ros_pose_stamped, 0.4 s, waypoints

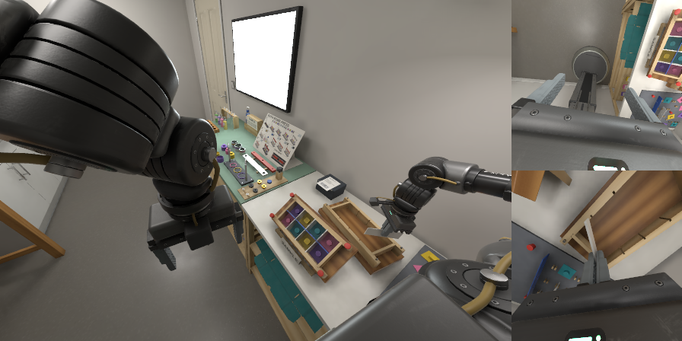R 276 -638 1006, -1 1 -100, 83 -55 -1, 2. L 316 -20 1285, 0 0 -100, 0 -100 0, 110. Base. Camera 130 -36 1587, 73 -32 -60, -40 -91 0
right_pose: {position: {x: 0.2761, y: -0.6384, z: 1.0057}, orientation: {x: -0.881, y: -0.473, z: 0.000, w: 0.006}}
right_gripper: {position: 0.0022}
left_pose: {position: {x: 0.3159, y: -0.0198, z: 1.2846}, orientation: {x: -1.000, y: 0.000, z: 0.000, w: 0.000}}
left_gripper: {position: 0.1100}
base: {forward: 0.0000, left: 0.0000, turn_left: 0.000}

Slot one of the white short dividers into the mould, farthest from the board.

right_pose: {position: {x: 0.4248, y: -0.6560, z: 0.9752}, orientation: {x: -0.731, y: -0.682, z: 0.001, w: 0.000}}
right_gripper: {position: 0.0000}
left_pose: {position: {x: 0.3158, y: -0.0195, z: 1.2846}, orientation: {x: -1.000, y: 0.000, z: 0.000, w: 0.000}}
base: {forward: -0.0001, left: 0.0000, turn_left: 0.000}
